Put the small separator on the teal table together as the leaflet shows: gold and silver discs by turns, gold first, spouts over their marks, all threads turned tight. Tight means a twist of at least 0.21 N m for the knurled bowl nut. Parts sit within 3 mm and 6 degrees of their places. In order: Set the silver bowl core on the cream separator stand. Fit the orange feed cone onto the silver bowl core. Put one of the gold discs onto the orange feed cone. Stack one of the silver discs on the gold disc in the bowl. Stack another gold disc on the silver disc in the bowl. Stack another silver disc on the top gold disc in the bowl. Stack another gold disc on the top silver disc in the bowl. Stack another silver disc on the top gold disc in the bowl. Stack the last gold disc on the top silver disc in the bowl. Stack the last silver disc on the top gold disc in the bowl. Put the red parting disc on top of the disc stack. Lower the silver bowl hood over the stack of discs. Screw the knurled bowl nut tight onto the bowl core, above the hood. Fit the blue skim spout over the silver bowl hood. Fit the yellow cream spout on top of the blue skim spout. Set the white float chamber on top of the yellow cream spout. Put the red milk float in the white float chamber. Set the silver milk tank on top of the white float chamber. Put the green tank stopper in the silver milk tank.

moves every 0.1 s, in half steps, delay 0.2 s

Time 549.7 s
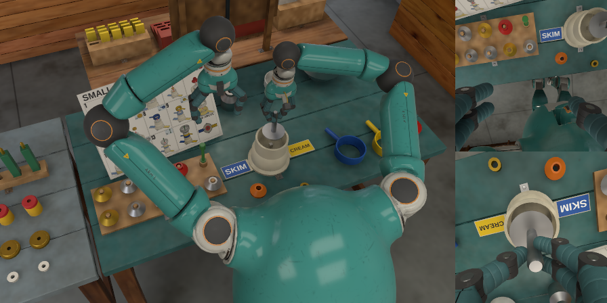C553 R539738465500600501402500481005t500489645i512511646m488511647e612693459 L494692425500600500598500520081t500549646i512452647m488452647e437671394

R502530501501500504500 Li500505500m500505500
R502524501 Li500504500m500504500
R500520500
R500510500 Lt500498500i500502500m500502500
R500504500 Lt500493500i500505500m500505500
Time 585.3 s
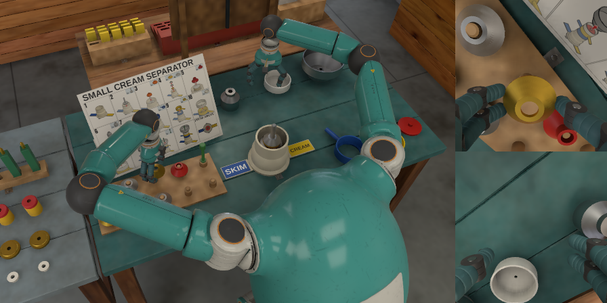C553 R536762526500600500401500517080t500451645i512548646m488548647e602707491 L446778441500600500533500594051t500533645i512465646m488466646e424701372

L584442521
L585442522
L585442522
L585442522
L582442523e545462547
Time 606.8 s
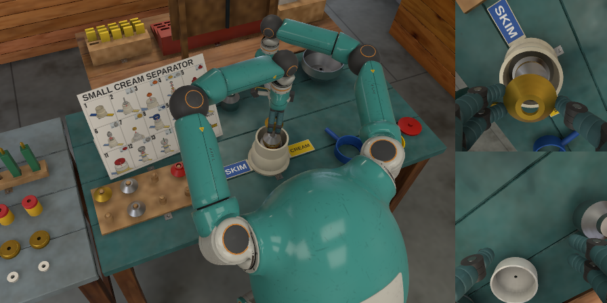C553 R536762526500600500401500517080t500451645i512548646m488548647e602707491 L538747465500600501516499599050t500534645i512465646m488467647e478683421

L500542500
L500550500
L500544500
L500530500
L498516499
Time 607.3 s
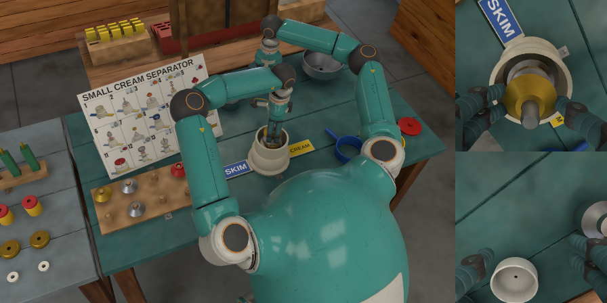C553 R536762526500600500401500517080t500451645i512548646m488548647e602707491 L538759465500600500516500599050t500534645i512465646m488467647e477688423

hold
L500500500
hold
Lt500495499i500504499m500504499
Lt500498500i500501500m500501500
Lt500501500i500499500m500499500
Lt500502500i500498500m500498500
Lt500503500i500497500m500497500
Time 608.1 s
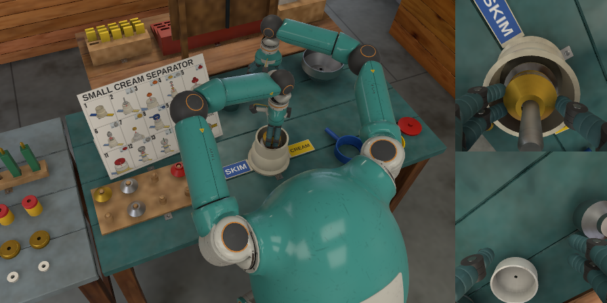C553 R536762526500600500401500517080t500451645i512548646m488548647e602707491 L538763465500600501516500599051t500534646i512465646m488467647e477690424

hold
Lt500502500i500499500m500498500
hold
L500496500m500499500
L500474500
L500446500
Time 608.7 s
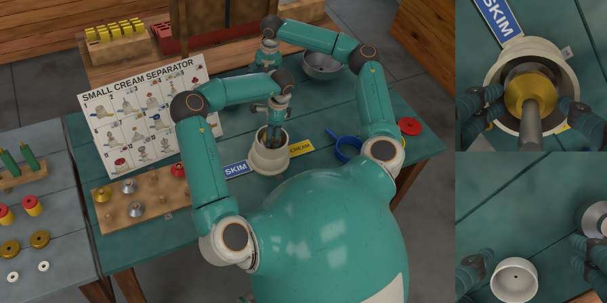C553 R536762526500600500401500517080t500451645i512548646m488548647e602707491 L538763465500600501516500599057t500538646i512463646m488464647e477690424

L500424500
L496416499
L471442486
L441476472e447478467
L421504462
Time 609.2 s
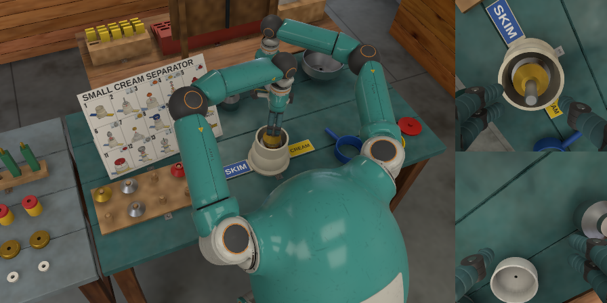C553 R536762526500600500401500517080t500451645i512548646m488548647e602707491 L537746465500600501516499599058t500538646i512463646m488464647e477683421

L413520457
L411530455
L413528457
L411528455
L410528454
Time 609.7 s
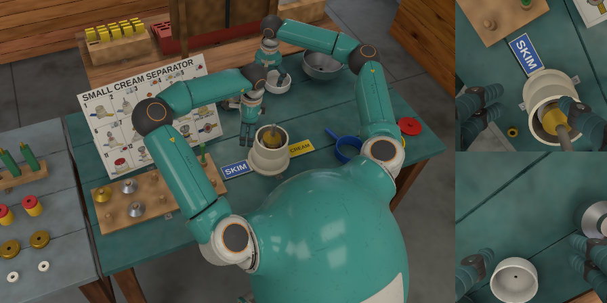C553 R536762526500600500401500517080t500451645i512548646m488548647e602707491 L515749454500600501516499599058t500538646i512463646m488464647e458682410

L411528455e435514433
L410528457e440514429
L412526458e444520427
L411528455e449522424
L411528455e454522420
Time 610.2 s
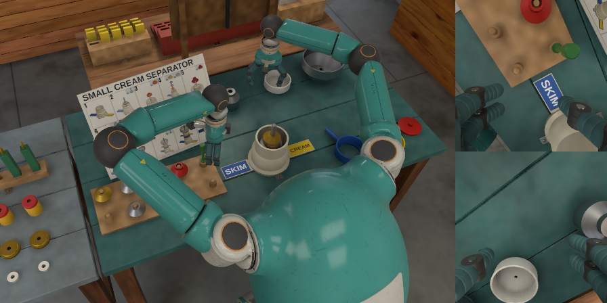C553 R536762526500600500401500517080t500451645i512548646m488548647e602707491 L490757441500600501516499599058t500538646i512463646m488464647e438687392

L413526457e463518419
L411528455
L411528455
L412526458
L410528457
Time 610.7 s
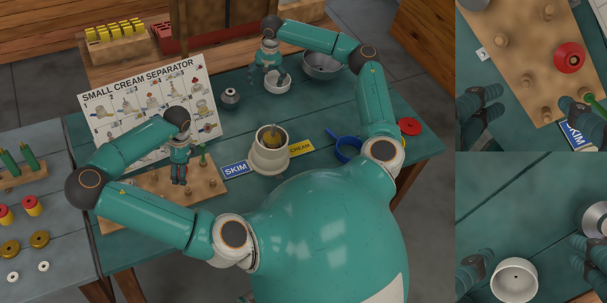C553 R536762526500600500401500517080t500451645i512548646m488548647e602707491 L466764429500600500516500599058t500538646i512463646m488464647e426693369

L410528457
L410528457
L413528457
L416526459
L449516475
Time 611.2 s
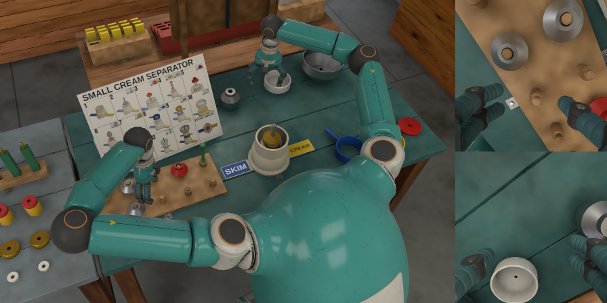C553 R536762526500600500401500517080t500451645i512548646m488548647e602707491 L441772417500600500516500599058t500538646i512463646m488464647e423699348

L484504491
L500500500
hold
L500506500t500503500i500498500m500497500
L497536498500502500500e499502509
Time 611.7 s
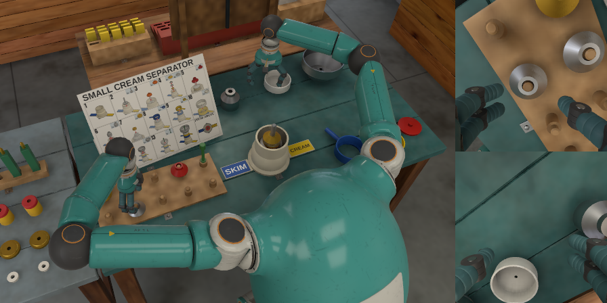C553 R536762526500600500401500517080t500451645i512548646m488548647e602707491 L432775412500600500516500599058t500538646i512463646m488464647e423701340

L492566497e496506512
L494562498
L498542499
L501518498
hold
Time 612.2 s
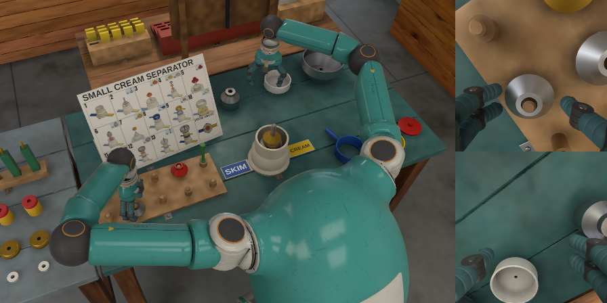C553 R536762526500600500401500517080t500451645i512548646m488548647e602707491 L431787411500600500517500599062t500541646i512461646m488461647e422702342

L500500500
hold
Lt500496500i500504500m500504500
Lt500493500i500506500m500506500
Lt500496500i500503500m500503500
Lt500497500i500503500m500503500
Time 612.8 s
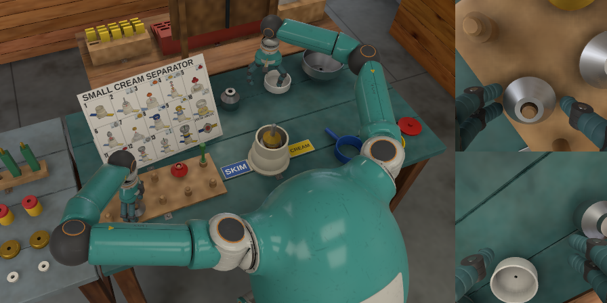C553 R536762526500600500401500517080t500451645i512548646m488548647e602707491 L431788411500600500517500599059t500539646i512463646m488462647e422703342

Lt500499500i500505500m500505500
hold
Lt500498500i500501500m500501500
Lt500494499i500501500m500501500
L500496500t500491498i500503499m500503499
L500476500m500504499
L506454502i500506499m500506499
L533446516
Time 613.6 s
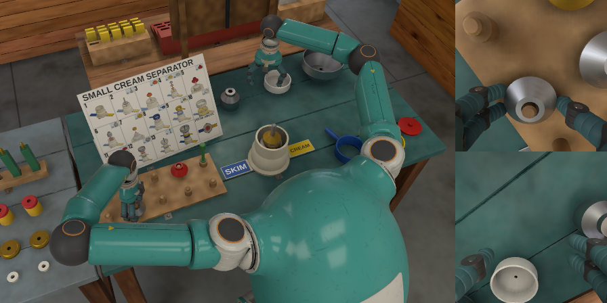C553 R536762526500600500401500517080t500451645i512548646m488548647e602707491 L431788411500600500517500599052t500535645i512466647m488466647e422703342

L564450531
L581458542
L587464543e502482566
L589466545e506478574
L590466546e511476580
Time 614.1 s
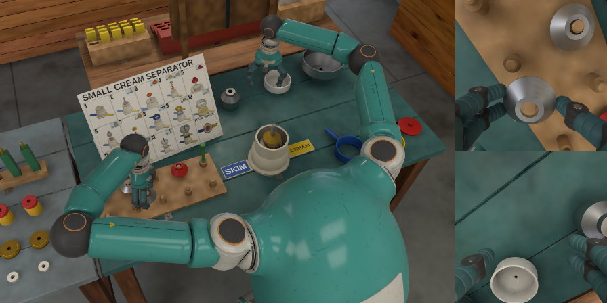C553 R536762526500600500401500517080t500451645i512548646m488548647e602707491 L443775417500600500517500599051t500534645i512466646m488466647e422700348

L590466546
L589466545
L589466545
L590466546
L591466544e543474583
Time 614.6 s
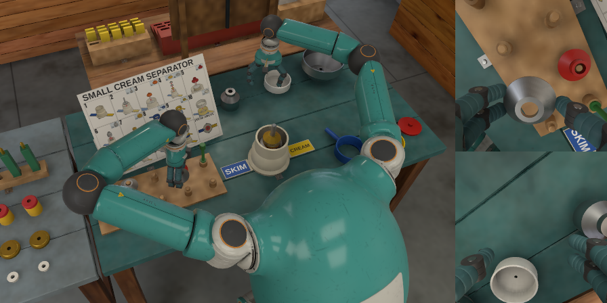C553 R536762526500600500401500517080t500451645i512548646m488548647e602707491 L467765430499600500517500599051t500534645i512466646m488466647e426694370

L589466545e550470578
L589466545e556472576
L590466546e560478573
L590466546e565480570
L590464546e570478563
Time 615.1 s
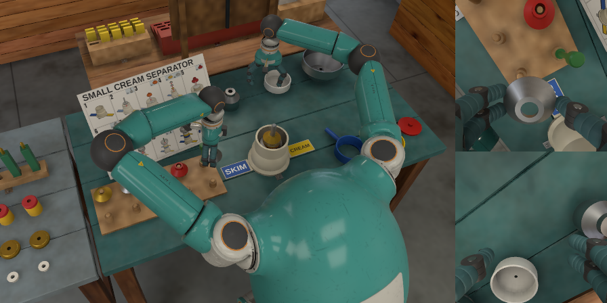C553 R536762526500600500401500517080t500451645i512548646m488548647e602707491 L490757441500600500517500599051t500534645i512466646m488466647e439686392

L590464546
L589466545
L590468546
L590472546
L584492541
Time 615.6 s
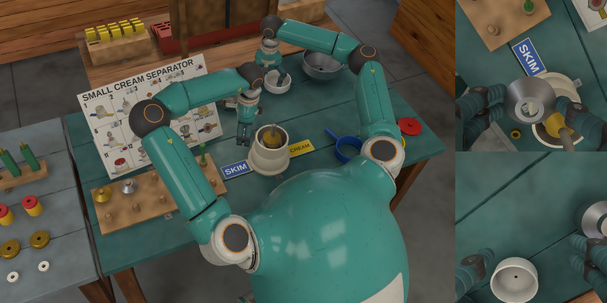C553 R536762526500600500401500517080t500451645i512548646m488548647e602707491 L517746455500600500517500599051t500534645i512466646m488466647e458681410

L573512536
L544514522
L514506508
hold
hold
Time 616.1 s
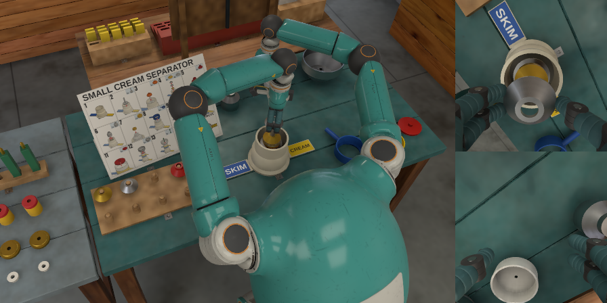C553 R536762526500600500401500517080t500451645i512548646m488548647e602707491 L537745465500600500517500599051t500534645i512466646m488466647e478683421

L500518500
L500536500e498512506
L500538500e501510506
L500532500
L500538500
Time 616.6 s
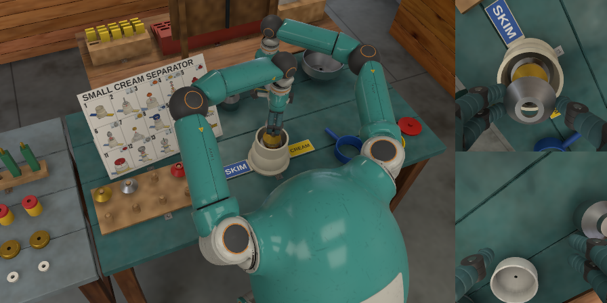C553 R536762526500600500401500517080t500451645i512548646m488548647e602707491 L537749465500600500517500599051t500534645i512466646m488466647e477684421

L500548500
L498544499
L500530500
L500516500
hold
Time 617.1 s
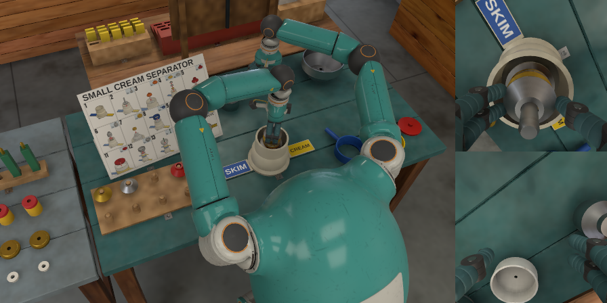C553 R536762526500600500401500517080t500451645i512548646m488548647e602707491 L537760465500600500517500599051t500534645i512466646m488466647e477689423

hold
hold
Lt500497500i500503500m500503500
Lt500499500i500501500m500501500
Lt500501500i500498500m500498500
Lt500502500i500497500m500497500
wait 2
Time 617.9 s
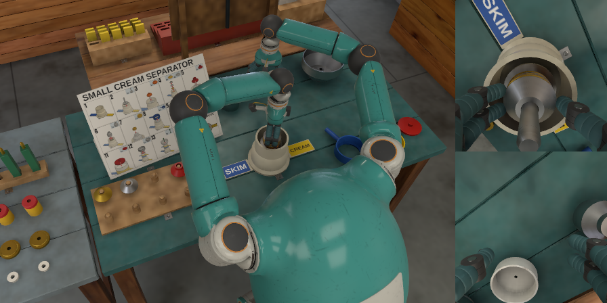C553 R536762526500600500401500517080t500451645i512548646m488548647e602707491 L537762465500600501517500599054t500536645i512465647m488465647e477690424

L500484500t500501500
L500456500t500501500
L499428502t500501500
L500408500
L476428492
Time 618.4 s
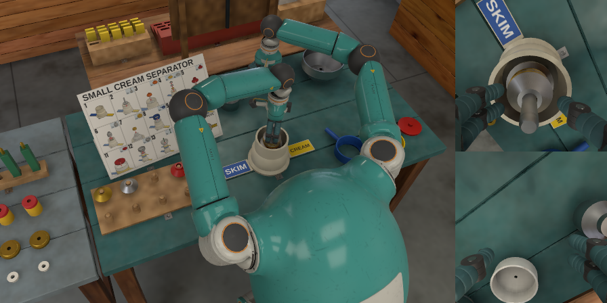C553 R536762526500600500401500517080t500451645i512548646m488548647e602707491 L537755466500600501517499599057t500537645i512463647m488463647e477688423

L435472480
L407508472
L398522470e416504456
L399526469e418506450
L399526466e420512447
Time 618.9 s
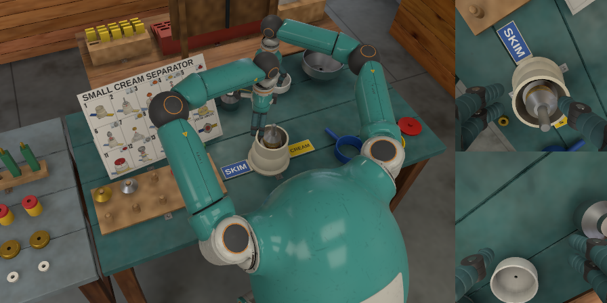C553 R536762526500600500401500517080t500451645i512548646m488548647e602707491 L522745461500600501517499599057t500538645i512463647m488463647e467682415

L397526468e426518446
L396526469e427522440
L398526470e434522437
L399526469e441518432
L397526468e449518434
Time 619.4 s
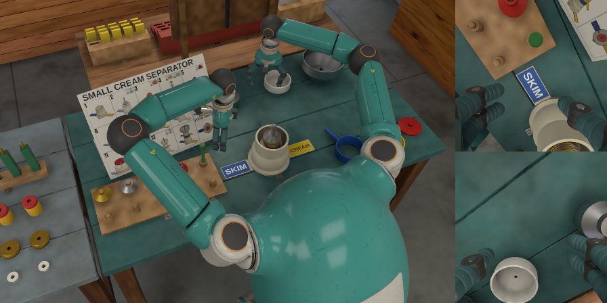C553 R536762526500600500401500517080t500451645i512548646m488548647e602707491 L497752453500600501517499599057t500538645i512463647m488463647e445686400

L397526468
L399526469
L399526469
L399526469
L398526470500498500500e477516439
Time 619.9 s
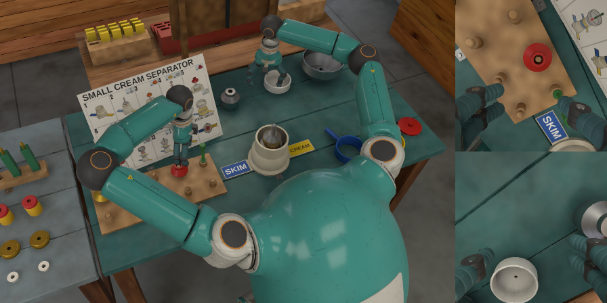C553 R536762526500600500401500517080t500451645i512548646m488548647e602707491 L466760443500600500517500599057t500538645i512463647m488463647e430692381

L398526470
L401524470
L399526469
L396526469
L398526470
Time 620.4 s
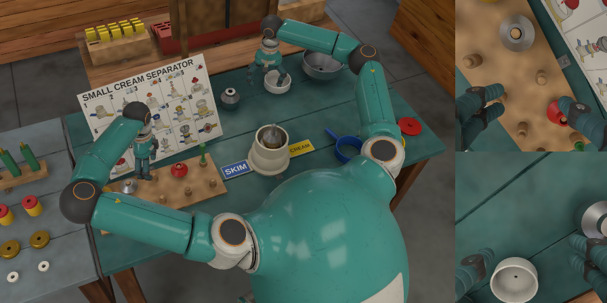C553 R536762526500600500401500517080t500451645i512548646m488548647e602707491 L438767434501600500516500599057t500538645i512463647m488463647e424697363

L398526470e496508468
L397526468
L399524469
L422520475
L461510489
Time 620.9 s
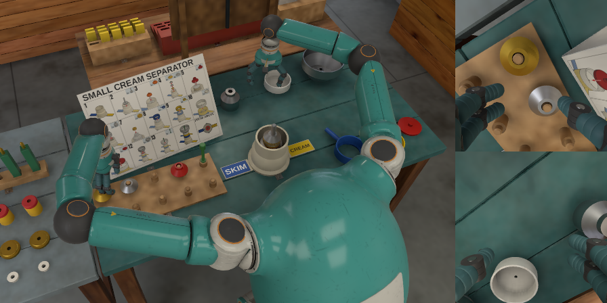C553 R536762526500600500401500517080t500451645i512548646m488548647e602707491 L410774425501600500516500599057t500538645i512463647m488463647e422701354

hold
hold
hold
hold
L502534501t500503500i500497500m500497500
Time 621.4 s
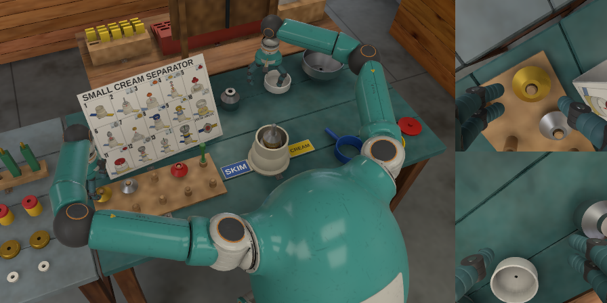C553 R536762526500600500401500517080t500451645i512548646m488548647e602707491 L403776423500600500516500599057t500538645i512463647m488463647e421703353

L502566501
L500562500i500498500
L498538499
L500516500
hold
